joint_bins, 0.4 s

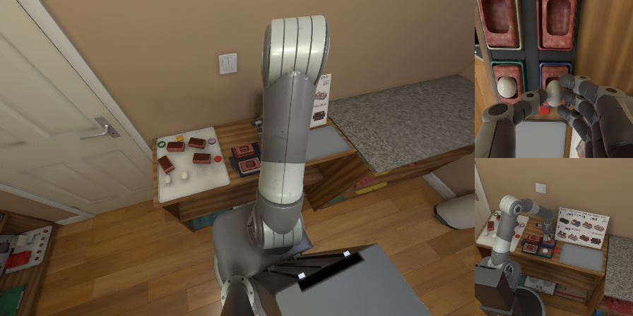R joints 15 27 -14 114 -3 47 -42, 498 -219 98, 0 0 -100, 100 -9 0, 24, tips 0 -22 175, 30 18 177, 0 24 179, -30 17 177. Torso joints 793. Base. Camera 6 132 789, 51 -19 -84, -34 -94 0

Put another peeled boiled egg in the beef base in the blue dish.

133 132 130 127 131 123 120 15 128 128 128 128 128 128 128 128 128 128 128 128 128 128 128 128
